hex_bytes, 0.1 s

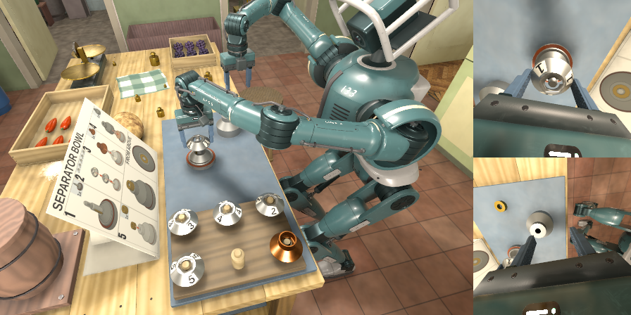R -9 487 887, -1 100 0, 94 1 35, 68. L -145 576 684, 0 100 -1, -96 -1 -28, 79. Base. Camera 676, -2 69 72, 100 3 0

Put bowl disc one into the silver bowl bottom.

80080080080080080062C80A7FD81D80080080053C800800800
